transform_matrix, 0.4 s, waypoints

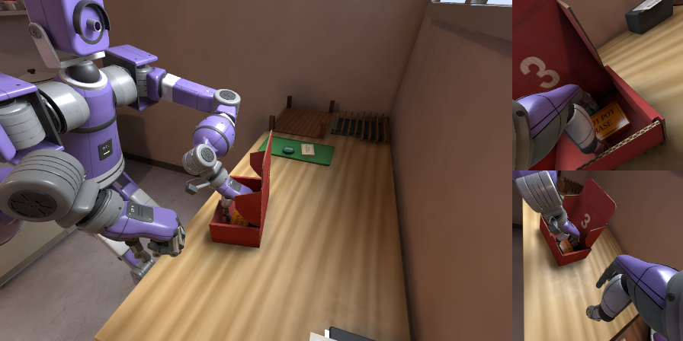R 488 -262 993, -7 -6 -100, 75 66 -9, 25, tips 15 19 124, 15 74 126, 6 44 74, -10 40 66. L 527 -9 839, 0 0 -100, -98 -20 0, 62, tips 14 -8 124, 21 -85 126, 4 -85 125, -13 -85 121. Base. Camera 756 -445 1372, -30 75 -59, 93 36 -2
right matrix: -0.660 0.749 -0.065 0.488 0.752 0.657 -0.056 -0.262 0.001 -0.086 -0.996 0.993; gripper: 0.025; thumb: 0.015 0.019 0.124; index: 0.015 0.074 0.126; middle: 0.006 0.044 0.074; ring: -0.010 0.040 0.066
left matrix: 0.199 -0.980 -0.002 0.527 -0.980 -0.199 -0.002 -0.009 0.002 0.002 -1.000 0.839; gripper: 0.062; thumb: 0.014 -0.008 0.124; index: 0.021 -0.085 0.126; middle: 0.004 -0.085 0.125; ring: -0.013 -0.085 0.121
base: 0.000 0.000 0.000

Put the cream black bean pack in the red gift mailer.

right matrix: -0.653 0.755 -0.061 0.488 0.757 0.651 -0.051 -0.262 0.002 -0.079 -0.997 0.993; thumb: 0.015 0.019 0.125; ring: -0.011 0.040 0.066
left matrix: 0.192 -0.981 -0.005 0.527 -0.981 -0.192 -0.005 -0.009 0.004 0.006 -1.000 0.862; gripper: 0.064; thumb: 0.014 -0.007 0.124; index: 0.021 -0.086 0.126; middle: 0.004 -0.086 0.125; ring: -0.013 -0.086 0.121
